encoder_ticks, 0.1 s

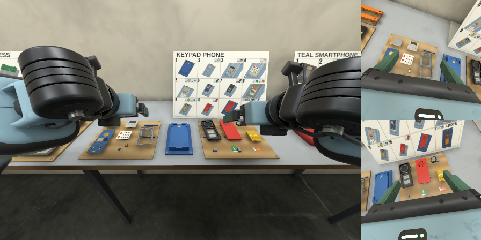R joints 116 42 -51 131 -128 108 67, 551 -193 115, 75 0 -66, 0 -100 0, 110. L joints 119 34 -55 124 -132 112 70, 571 164 121, 74 6 -67, 8 -100 -1, 106. Torso joints 209. Base. Head 0 35. Camera 262 0 316, 82 0 -58, 0 -100 0
3368,2529,1465,3536,587,3273,2809,110,3406,2435,1418,3456,541,3326,2846,106,209,0,0,2048,2049,2449

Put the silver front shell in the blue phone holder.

3367,2530,1464,3536,586,3273,2810,110,3456,2394,1280,3390,523,3282,2942,68,209,0,0,2048,2047,2450
